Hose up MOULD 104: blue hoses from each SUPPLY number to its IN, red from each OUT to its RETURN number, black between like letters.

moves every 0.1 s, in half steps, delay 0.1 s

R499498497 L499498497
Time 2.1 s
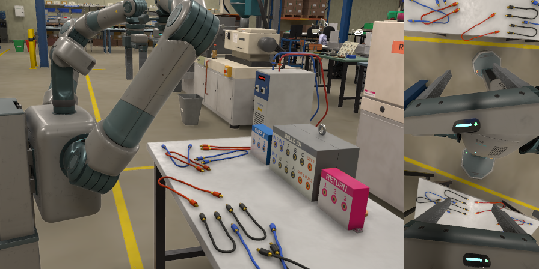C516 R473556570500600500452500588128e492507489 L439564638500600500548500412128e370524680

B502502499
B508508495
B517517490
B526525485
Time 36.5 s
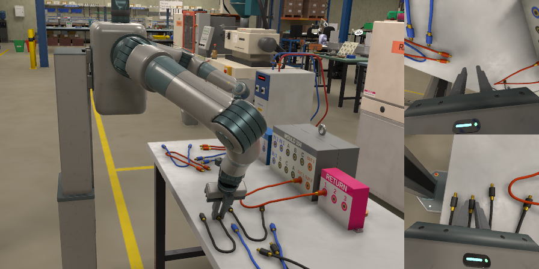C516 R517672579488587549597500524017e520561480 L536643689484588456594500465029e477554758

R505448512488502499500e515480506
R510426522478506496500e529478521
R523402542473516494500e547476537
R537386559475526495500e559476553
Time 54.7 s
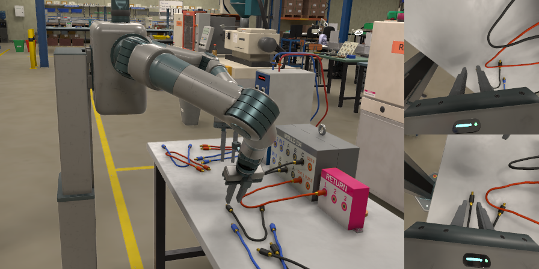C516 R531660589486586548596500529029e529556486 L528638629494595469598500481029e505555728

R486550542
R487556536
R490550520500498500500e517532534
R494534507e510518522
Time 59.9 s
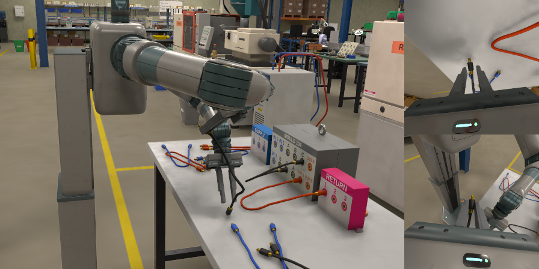C516 R503593580444565552568500573017e510535467 L527662584515582445596500527029e498596703

L504530480e497514474
L501518490e502504486
L499506496498500499471
hold
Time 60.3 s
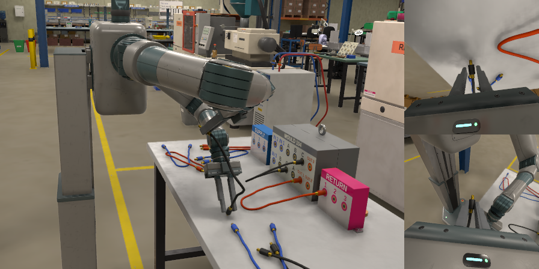C516 R504593580444564552568500573017e510535467 L528667580517582445596500529029e498598699

hold
hold
L498498501
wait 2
R500502506500504500500 L497488503
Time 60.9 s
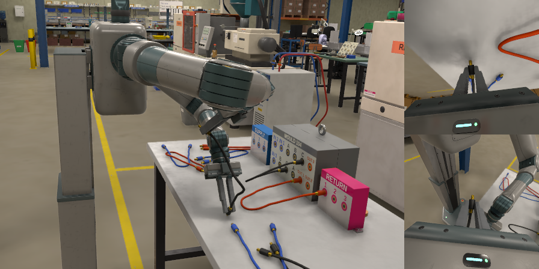C516 R504593580444565552568500573017e510535467 L528667580517581444596500529017e498598700

R505506510500508500500 L499478504502502501500
R507508512499510498500 L502464513504504501500
R509510513499510498500 L505452524506510502500
R512512516499512498500 L511438547510518501500
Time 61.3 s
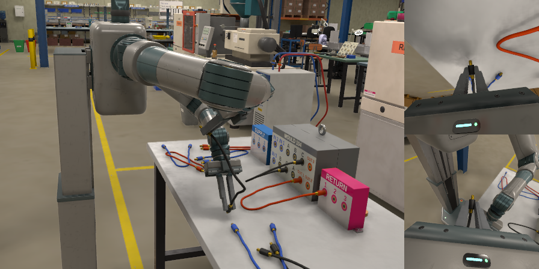C516 R505595581447565554571500570017e510535467 L529664581516582445596500527017e500594701

R515514519499516498500 L518426566516526503500
R520520525497520497500 L526420589522536504500
R524526530497526497500 L531418607526542504500
R539542545495540496500 L536418619529548502500
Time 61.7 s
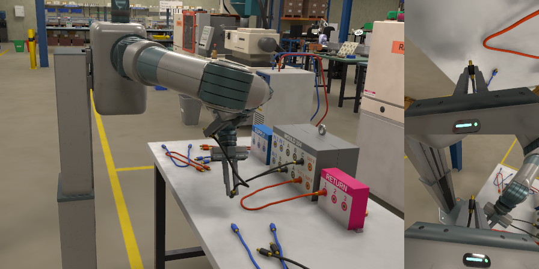C516 R508598584453566558578500563017e511536468 L532652593506587452599499511017e509575708

R555556560492552493500e526506518 L536420623529550500500
R562562566492558493500e537506530 L533430620530548498500
R563562569492558493500 L531440615528544498500
R560558566491558495500 L528454609526542495500
